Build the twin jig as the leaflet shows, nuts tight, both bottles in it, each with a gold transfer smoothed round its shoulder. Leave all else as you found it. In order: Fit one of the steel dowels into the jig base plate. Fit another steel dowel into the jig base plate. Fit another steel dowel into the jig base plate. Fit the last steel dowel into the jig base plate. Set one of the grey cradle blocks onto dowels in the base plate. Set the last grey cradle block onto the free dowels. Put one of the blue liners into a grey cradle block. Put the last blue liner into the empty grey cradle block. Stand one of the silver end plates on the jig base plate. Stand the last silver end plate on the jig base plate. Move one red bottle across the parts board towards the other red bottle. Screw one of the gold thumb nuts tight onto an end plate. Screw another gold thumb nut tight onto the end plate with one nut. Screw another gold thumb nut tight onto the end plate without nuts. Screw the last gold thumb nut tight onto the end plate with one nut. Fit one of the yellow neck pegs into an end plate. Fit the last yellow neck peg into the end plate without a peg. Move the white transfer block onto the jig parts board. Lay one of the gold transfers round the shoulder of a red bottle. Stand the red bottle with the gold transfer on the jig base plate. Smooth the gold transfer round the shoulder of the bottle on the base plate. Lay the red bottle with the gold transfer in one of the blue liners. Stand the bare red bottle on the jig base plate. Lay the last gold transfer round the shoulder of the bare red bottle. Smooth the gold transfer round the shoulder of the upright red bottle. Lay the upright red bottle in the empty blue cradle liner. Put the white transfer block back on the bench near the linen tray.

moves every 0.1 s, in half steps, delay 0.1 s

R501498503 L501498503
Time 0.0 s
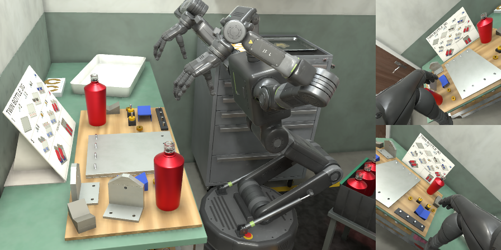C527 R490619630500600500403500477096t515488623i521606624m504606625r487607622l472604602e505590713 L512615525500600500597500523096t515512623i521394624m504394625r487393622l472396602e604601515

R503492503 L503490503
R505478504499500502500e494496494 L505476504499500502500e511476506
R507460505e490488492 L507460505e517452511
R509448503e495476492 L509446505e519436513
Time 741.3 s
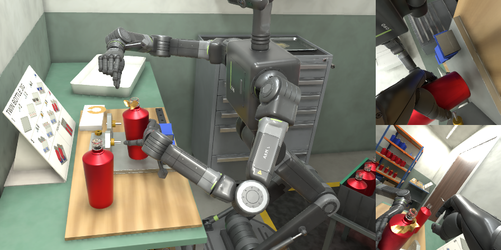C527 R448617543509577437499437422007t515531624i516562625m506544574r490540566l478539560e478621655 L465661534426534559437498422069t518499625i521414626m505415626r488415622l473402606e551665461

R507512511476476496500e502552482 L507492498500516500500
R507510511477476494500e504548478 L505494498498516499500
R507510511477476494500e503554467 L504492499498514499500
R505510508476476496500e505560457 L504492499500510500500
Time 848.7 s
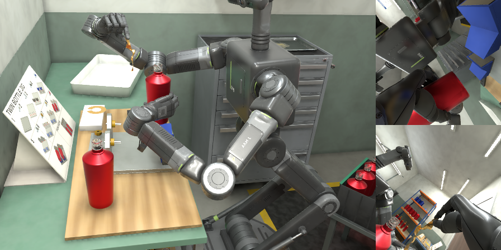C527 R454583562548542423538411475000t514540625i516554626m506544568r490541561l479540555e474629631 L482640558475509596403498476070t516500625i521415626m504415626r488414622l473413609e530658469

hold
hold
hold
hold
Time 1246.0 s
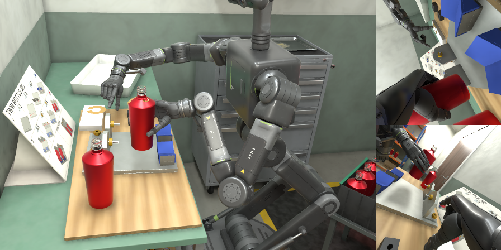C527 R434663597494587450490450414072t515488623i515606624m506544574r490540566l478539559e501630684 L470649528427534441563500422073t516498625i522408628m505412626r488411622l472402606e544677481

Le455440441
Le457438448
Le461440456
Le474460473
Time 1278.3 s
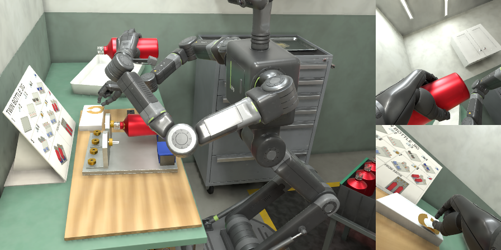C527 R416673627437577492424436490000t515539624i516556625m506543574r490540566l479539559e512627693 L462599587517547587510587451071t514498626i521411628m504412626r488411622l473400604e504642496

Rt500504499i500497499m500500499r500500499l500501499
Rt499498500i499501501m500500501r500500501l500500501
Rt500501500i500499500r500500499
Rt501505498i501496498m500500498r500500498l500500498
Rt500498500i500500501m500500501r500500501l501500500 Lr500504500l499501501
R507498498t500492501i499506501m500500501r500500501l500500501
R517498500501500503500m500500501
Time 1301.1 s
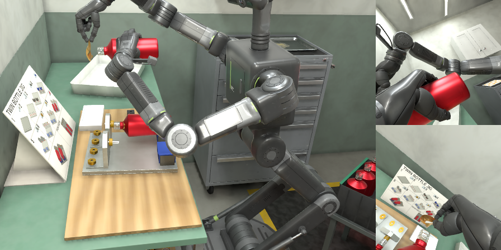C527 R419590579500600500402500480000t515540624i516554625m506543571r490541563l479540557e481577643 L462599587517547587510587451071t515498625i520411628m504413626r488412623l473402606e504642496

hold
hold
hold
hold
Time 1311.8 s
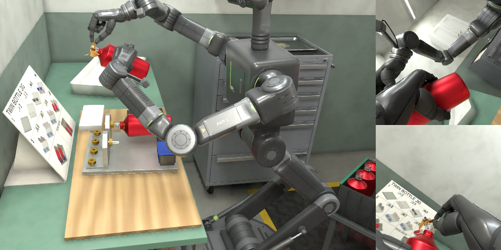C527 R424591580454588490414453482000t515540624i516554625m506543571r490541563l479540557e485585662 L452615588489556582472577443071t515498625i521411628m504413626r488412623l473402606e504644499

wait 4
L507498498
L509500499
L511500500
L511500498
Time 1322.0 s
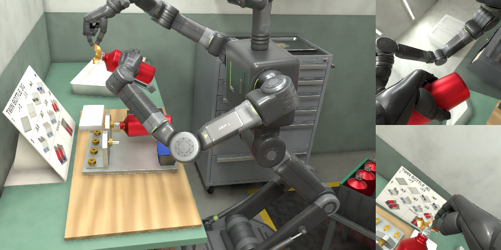C527 R423594581487599497403487479000t515538625i516555626m506543575r490540566l478539559e483581654 L457619588489556582472577443071t515498625i521411628m504413626r488412622l473402606e507649498

hold
hold
R504498499
R507498498t500497500i500503500
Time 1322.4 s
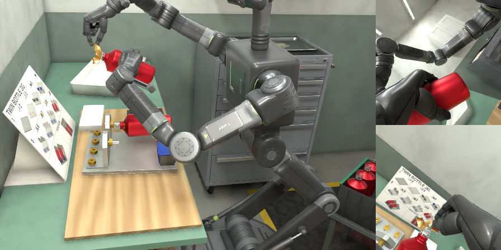C527 R423594581487599497403487479000t515538625i516555626m506543575r490540566l478539559e483581654 L457619588489556582472577443071t515498625i521411628m504413626r488412622l473402606e507649498

R507498498
hold
hold
Lt498446489i499520500l501501501
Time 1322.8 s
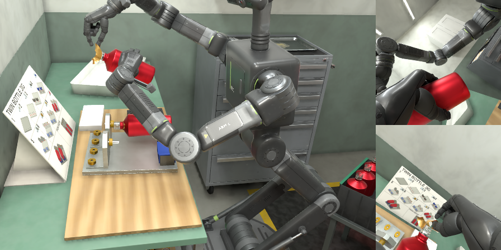C527 R423594582487599497403487479001t515535625i516558626m506543575r490540566l478539559e483581654 L457619588489556582472577443071t515498625i521411628m504413626r488412622l473402606e507649498

hold
hold
Rt500502500i500498500m500500499
Rt501505499i501495499m500500498r500500498l501500499
Rt500502500i500499500m500500499r500500499l501500500
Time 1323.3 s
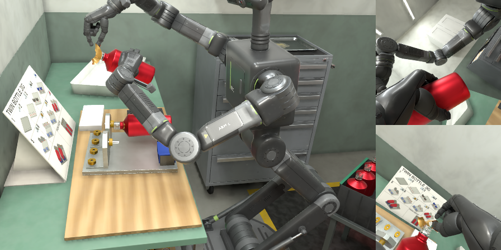C527 R423594582487599497403487479000t515537624i516556626m506544574r490540566l479539559e483581654 L457619588489556582472577443071t515498625i521411628m504413626r488412622l474402606e507649498

Rt500501500i500499500
Rm500500501r500500501l500500501
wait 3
R507498498
Lr500503500l499502501
hold
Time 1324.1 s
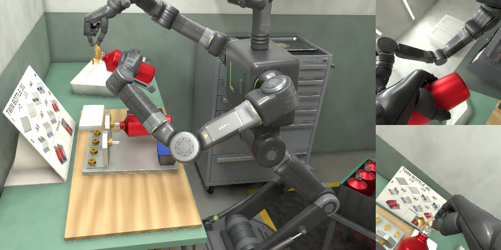C527 R424594581487599497403487479000t515538625i516555626m506543574r490540566l479539560e483582655 L457619588489556582472577443071t515498625i521411628m504413626r488412622l474402606e507649498

hold
hold
Rt500498500i499502500
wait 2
Ri500501500
hold
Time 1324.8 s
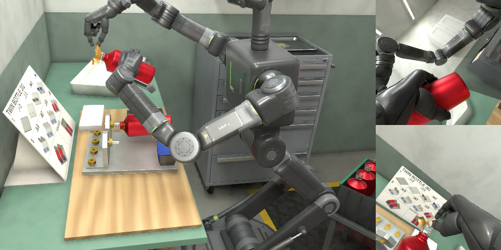C527 R424594582487599497403487479000t515536625i516557626m506544574r490540566l479539560e483582655 L457619588489556582472577443071t515498625i521411628m504413626r488412622l473403606e507649498

hold
Rt500501500i500499500
Rt500506500i500495500
hold
Rt500506500i501494500
Rt500506500i501494499
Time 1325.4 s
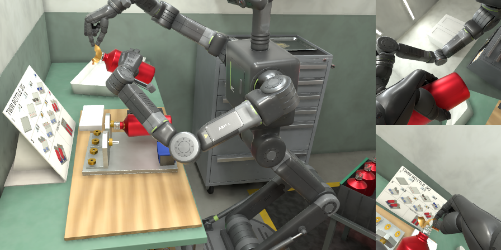C527 R424594582487599497403487479000t515540625i516554626m506544574r490540566l479539560e483582655 L457619588489556582472577443071t515498625i521411628m504413626r488412622l473403606e507649498

Ri501493498
Rt501505499i501495499
Rt501508497i501492497m500500498r500500498l500500499
Rm500500497r500500497l500500498
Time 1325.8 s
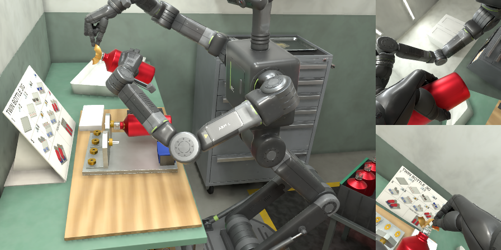C527 R424594582487599497403487479000t514540626i517551626m506544574r490540566l479539559e483582655 L457619588489556582472577443071t515498625i521411628m504413626r488412622l473403606e507649498

Rm500500497l501500497
Rm500500497r500501498
Rr500501498l500501498
hold
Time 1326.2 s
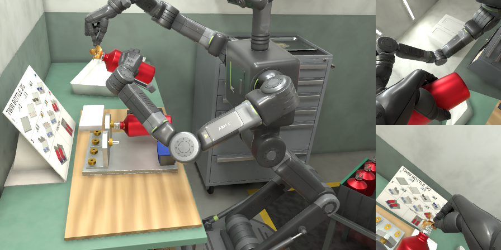C527 R424594582487599497403487479000t510540625i517547624m506544570r490541563l479539556e483582655 L457619588489556582472577443071t515498625i521411628m504413626r488412622l473403606e507649498

hold
hold
hold
hold
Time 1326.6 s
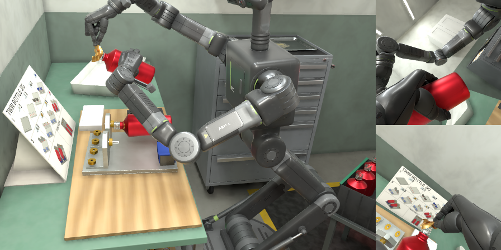C527 R424594582487599497403487479000t510540625i517547624m506544570r490541562l478540556e483582655 L457619588489556582472577443071t515498625i521411628m504413626r488412622l473403606e507649498

hold
hold
hold
hold
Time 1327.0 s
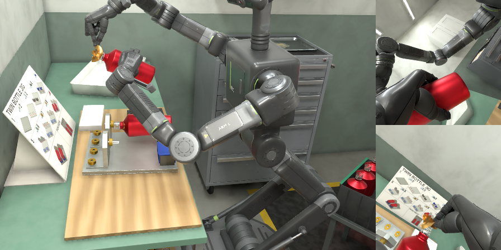C527 R424594582487599497403487479000t510540625i517547624m506544570r490541562l478540556e483582655 L457619588489556582472577443071t515498625i521411628m504413626r488412622l473403606e507649498

hold
hold
hold
hold
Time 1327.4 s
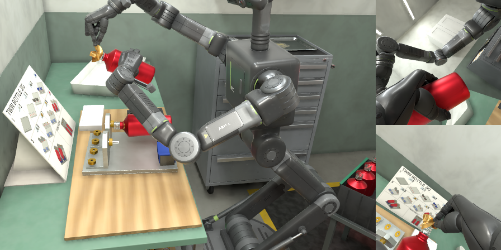C527 R424594582487599497403487479000t510540625i517547624m506544570r490541562l478540556e483582655 L457619588489556582472577443071t515498625i521411628m504413626r488412622l473403606e507649498

hold
hold
hold
hold
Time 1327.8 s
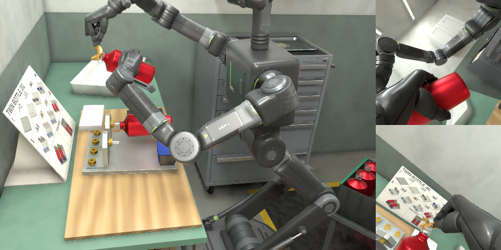C527 R424594582487599497403487479000t510540625i517547624m506544570r490541562l478540556e483582655 L457619588489556582472577443071t515498625i521411628m504413626r488412622l473403606e507649498

hold
Rt505509498
Ri500499500
Rt505508499l501500501
Rm500500501r500500501 Lt497446489l500501500
hold
Rt505508498
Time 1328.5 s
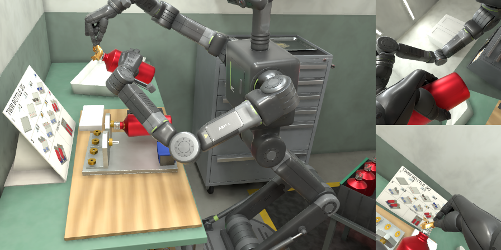C527 R424594582487599497403487479000t510541626i517548625m506544570r490541563l479540556e483582655 L457619588489556582472577443071t515498625i521411628m504413626r488412622l473403606e507649498

Rm500500501
Rr500500501l500499501
Rm500500501
hold
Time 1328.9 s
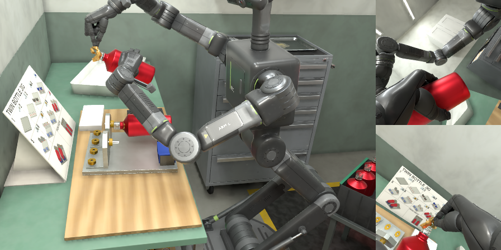C527 R424594582487599497403487479000t511541625i517549625m506544571r490541563l479539557e483582655 L457619588489556582472577443071t515498625i521411628m504413626r488412622l473403606e507649498

hold
Rt505502499i500501500m500500501r500500501l500500501
Rm500500502
Rr500500502l500500501
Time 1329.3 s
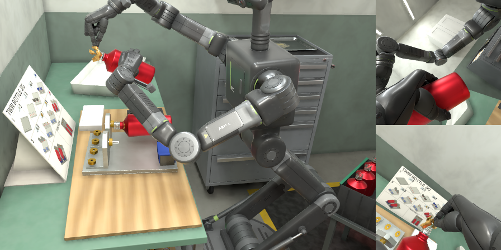C527 R424594582487599497403487479000t511540625i517549625m506544572r490541564l479539558e483582655 L457619588489556582472577443071t515498625i521411628m504413626r488412622l473403606e507649498

Rt504504499l500500501
Rm500500501
Rt504504499i500503501
Rt504502499i500505501
Rt504498500i499508502
Rt504495500i498511501
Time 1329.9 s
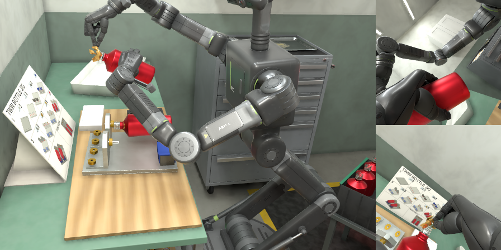C527 R424594582487599497403487479000t512538625i518549625m506543574r490541566l478539559e483582655 L457619588489556582472577443071t515498625i521411628m504413626r488412622l473403606e507649498

Rt503494499i498512500
hold
Rt500497500
hold
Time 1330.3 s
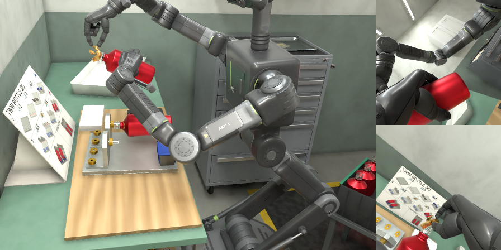C527 R424594582487599497403487479005t515532624i516561625m506544574r490541566l478539559e483582655 L457619588489556582472577443071t515498625i521411628m504413626r488412622l473403606e507649498

hold
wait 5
R504480499
R504464499
R505454498499502502500
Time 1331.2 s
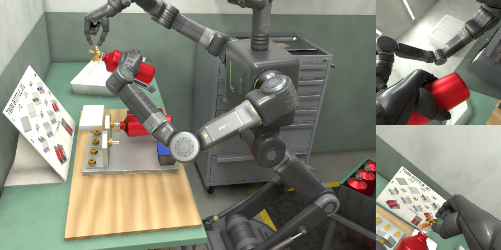C527 R424591582487599497403487479006t515532625i516561625m506544574r490541566l478539559e483580654 L457619588489556582472577443071t515498625i521411628m504413626r488412622l473403606e507649498

R506456496500506500500
R511472493496514499500 L503496499499496502500t496445489
R514490490494522498500 L503500499499494504500
R517502489494528498500 L504502501495492507500
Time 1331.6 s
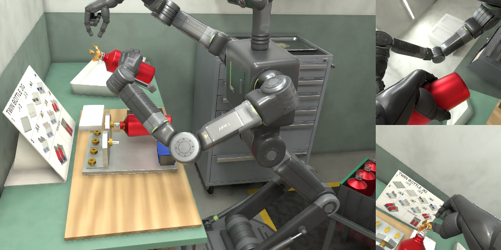C527 R425585581487599496401487489006t515532625i516561625m506544574r490541566l478539559e483577650 L457620589487557581473577442071t515498625i521411628m504413626r488412622l473403606e508649497

R519504488492530497500 L503502503495488507500
R522504487492532497500 L503502503497486509500
R519504488493532495500e501484479 L503504503497484509500
R519504488493532495500 L502506505494482511500
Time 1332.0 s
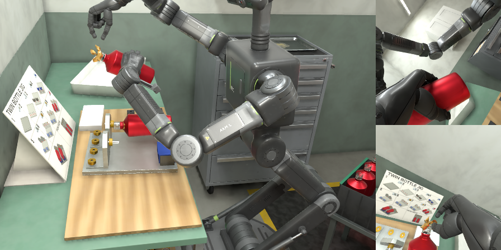C527 R429587578489599493401489513006t515532625i516561625m506544574r490541566l478539559e483574647 L457621590476558578475574437071t515498625i521411628m504413626r488412622l473403606e509651495

R519504488492532497500 L502508507493480512500
R519506488492532497500e502484477 L501510509493480512500
R519504488493532495500e508474477 L502508507493478512500
R521504489493532495500e510472478 L502508507493478512500
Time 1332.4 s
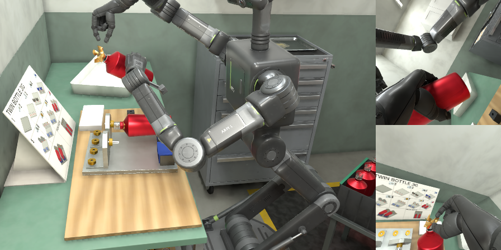C527 R432588576489599490407493536006t515532625i516561625m506544574r490541566l478539559e484570642 L455624591459559570479568430071t515498625i521411628m504413626r488412622l473403606e511651491

R521504489492530497500e512470479 L504508508493478512500
R519504490492530497500e513470477 L501510509493478512500
R519504490493528495500e513472477 L503510510493478512500
R516504491495524496500e511478481 L503510510493480512500
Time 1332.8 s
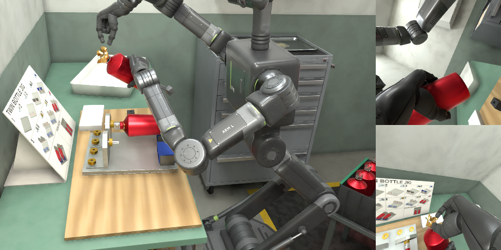C527 R436590574489599487417498556006t515532625i516561625m506544574r490541566l478539559e487564638 L455628593444558559486563424071t515498625i521411628m504413626r488412622l473403606e512652489

R511500493496516499500e507486486 L502506507493482512500
R508498496498508499500e503494491 L502506507494482511500
L502504507495484509500
L502504505495488507500
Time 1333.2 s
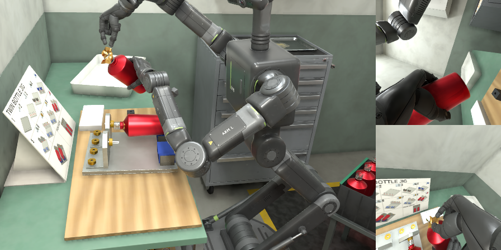C527 R437590573489598486422500562006t515532625i516561625m506544574r490541566l478539559e488562636 L454630595433556548492559420071t515498625i521411628m504413626r488412622l473403606e513656493

L502500505497490508500
L501500503498492506500
L502498501497494503500
L503496499497496503500
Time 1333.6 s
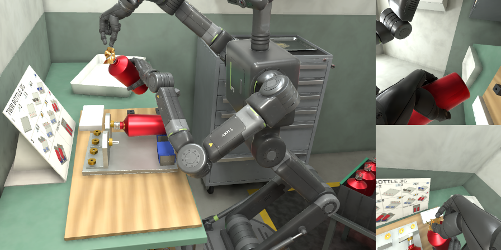C527 R437590573489598486422500562006t515532625i516561625m506544574r490541566l478539559e488562636 L453631595428555543495557418071t515498625i521411628m504413626r488412622l473403606e514659496

L504496499499498502500
R503498499
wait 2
Lr500504500l499500500
R503502499
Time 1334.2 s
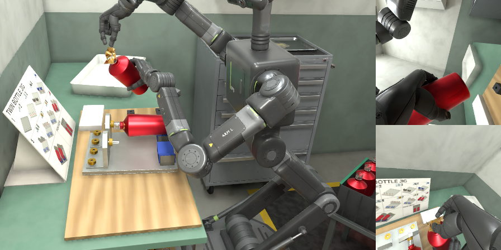C527 R437590573489598486422500562006t515532625i516561625m506544574r490541566l478539559e488562636 L453631595428554542495557418071t515498625i521411628m504413626r488412622l473403606e515660496

R501512496e500498500
R501520496e502496501
R501522496e504496501
R501520498e499502502
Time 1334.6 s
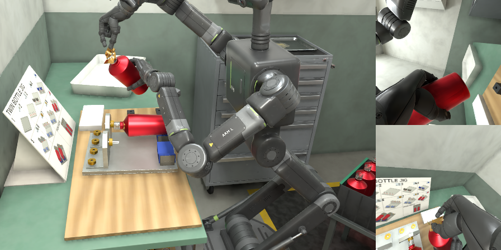C527 R436594573489599486422500562006t515532625i516561625m506544574r490541566l478539559e488562637 L453631595428554542495557418071t515498625i521411628m504413626r488412622l473402606e515660496

R501514498e497504501
R501512498
R501510498
R501508496
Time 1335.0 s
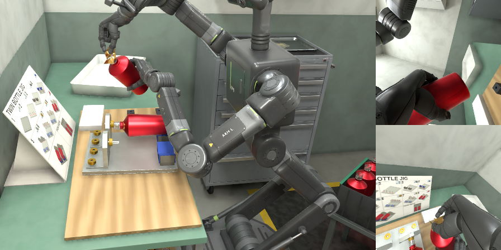C527 R436598573489598486422500562006t515532625i516561625m506544574r490541566l478539559e487563637 L453631595428554542495557418071t515498625i521411628m504413626r488412622l473402606e515660496

R501506496
R503504497
R503502499
hold
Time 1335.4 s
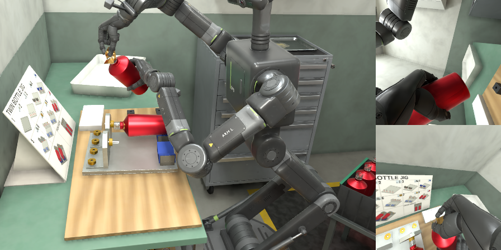C527 R436599572489598486422500562006t515532625i516561625m506544574r490541566l478539559e487563637 L453631595428554542495557418071t515498625i521411628m504413626r488412622l473402606e515660496

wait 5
R504498499
R506500500
hold
hold
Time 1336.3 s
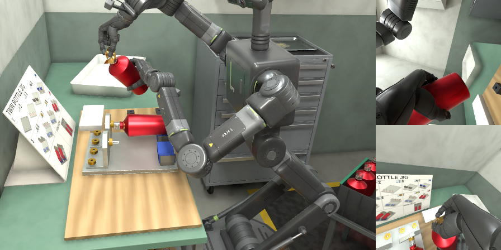C527 R436600573489598486422500562006t515532625i516561625m506544574r490541566l478539559e487563637 L453631595428554542495557418071t515498625i521411628m504413626r488412622l473402606e515660496

hold
Rt500506500i500497501
hold
Ri500495500
Rt500504499i500496499m500500499
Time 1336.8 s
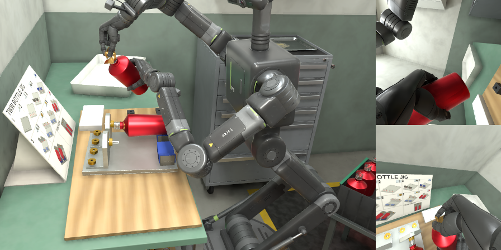C527 R436600573489598486422500562000t515537625i516558626m506544574r490541566l478539559e487563637 L453631595428554542495557418071t515498625i521411628m504413626r488412622l473402606e515660496

Rt500504499i500496499m500500498r500500498l501500499
Rm500500497l501500498
Ri500498499r500500497
hold
Rm500500499l500501499
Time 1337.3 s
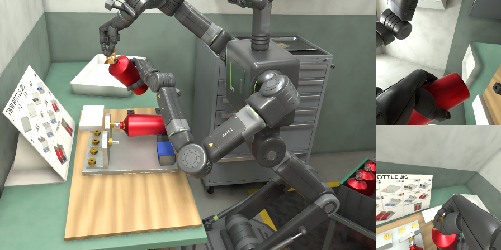C527 R436600573489598486422500562000t515540624i516554625m506544571r490541563l479540557e487563637 L453631595428554542495557418071t515498625i521411628m504413626r488412622l473402606e515660496

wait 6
R503494499
R501490498
R501486496
R501488496
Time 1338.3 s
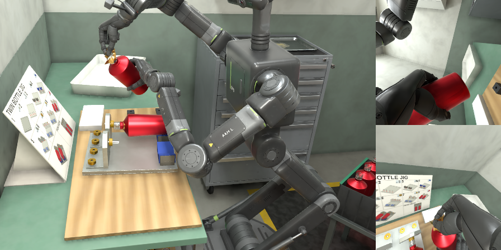C527 R436598572489598486422500562000t515540624i516554625m506544571r490541563l479540556e487563637 L453631595428554542495557418071t515498625i521411628m504413626r488412622l473402606e515660496

R501488496
R501488496
R501488496
R501488496
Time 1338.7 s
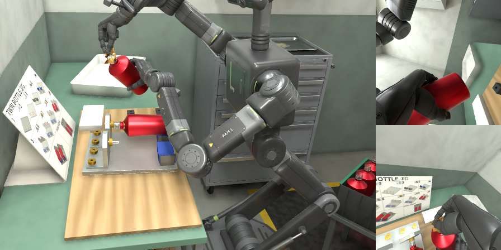C527 R435596572489599486422500562000t515540624i516554625m506544571r490541563l479540556e487563636 L453631595428554542495557418071t515498625i521411628m504413626r488412622l473402606e515660496

R501488496
R501488496
R503488499
R503488499
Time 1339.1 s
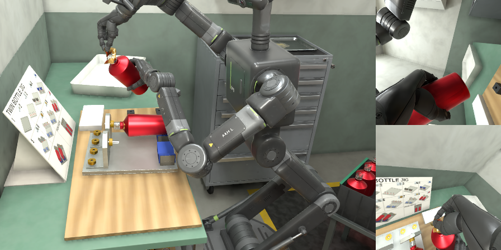C527 R435595572489599486422500562000t515540624i516554625m506544571r490541563l479540556e488562635 L453631595428554542495557418071t515498625i521411628m504413626r488412622l473402606e515660496

R501488496
R501488496
R501488496
R501488496
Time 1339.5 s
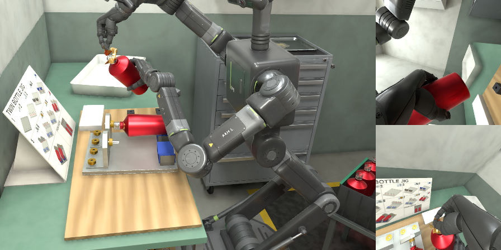C527 R434593571489598486422500562000t515540624i516554625m506544571r490541563l479540556e488561634 L453631595428554542495557418071t515498625i521411628m504413626r488412622l473402606e515660496

R501490496
R503490497
R503492499
hold
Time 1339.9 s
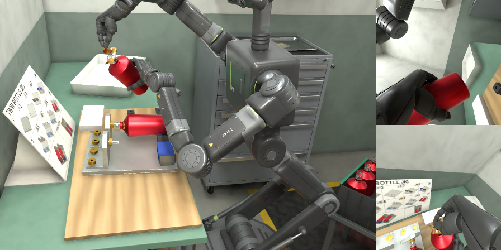C527 R434591571489598486422500562000t515540624i516554625m506544571r490541563l479540556e488561633 L453631595428554542495557418071t515498625i521411628m504413626r488412622l473402606e515660496

hold
hold
hold
hold
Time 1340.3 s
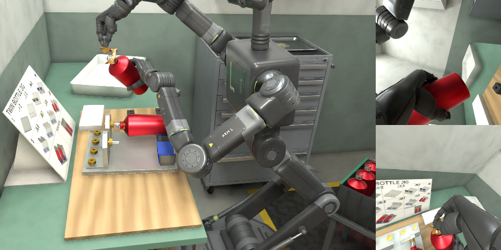C527 R434591571489598486422500562000t515540624i516554625m506544571r490541563l479540556e488561633 L453631595428554542495557418071t515498625i521411628m504413626r488412622l473402606e515660496

hold
hold
hold
hold
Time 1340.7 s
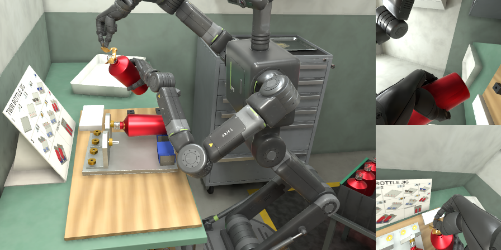C527 R434591571489598486422500562000t515540624i516554625m506544571r490541563l479540556e488561633 L453631595428554542495557418071t515498625i521411628m504413626r488412622l473402606e515660496

hold
hold
hold
Lt497446489l498501501
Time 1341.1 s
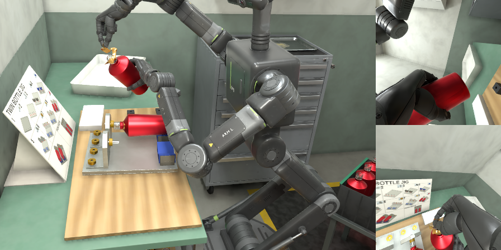C527 R434591571489598486422500562000t515540624i516554625m506544571r490541563l479540556e488561633 L453631595428554542495557418071t515498625i521411628m504413626r488412622l473402606e515660496

hold
R503492497
R501490496 Ll499499500
R501488496
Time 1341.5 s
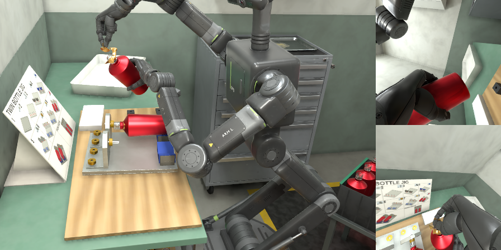C527 R434590571489599486422500562000t515540624i516554625m506544571r490541563l479540556e488561633 L453631595428554542495557418071t514498625i521411628m504413626r488412622l472401605e515660496

R501488496
R501488496 Lt498446490r500505500l500502501
R501488496
R501488496
